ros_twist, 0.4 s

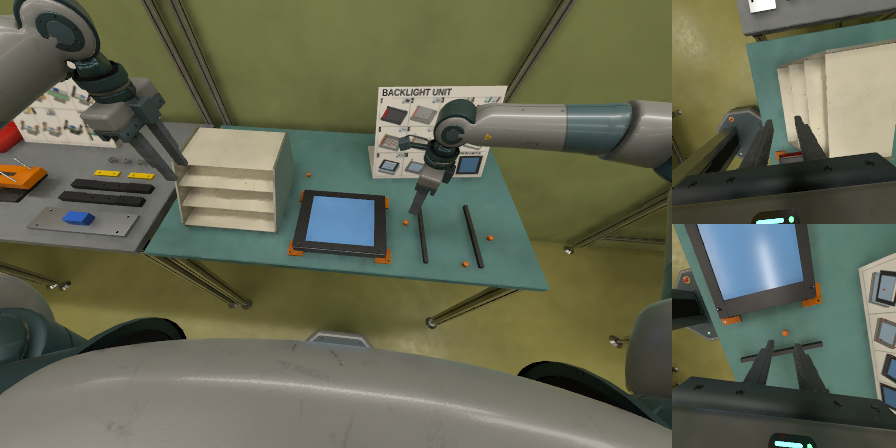R 549 -187 112, 0 0 -100, 93 -36 0, 37. L 476 419 268, -1 0 -100, 100 0 -1, 40. Base. Head 6 57. Camera 124 8 637, 54 5 -84, 10 -100 0

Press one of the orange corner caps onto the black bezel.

right_twist: {linear: {x: 0.000, y: 0.005, z: -0.122}, angular: {x: 0.02, y: -0.01, z: 0.00}}
right_gripper: {position: 0.037}
left_twist: {linear: {x: 0.001, y: 0.000, z: -0.001}, angular: {x: 0.00, y: 0.00, z: 0.00}}
left_gripper: {position: 0.040}
cmd_vel: {linear: {x: 0.000, y: 0.000}, angular: {z: 0.000}}
head: {pan: 0.00, tilt: 0.00}
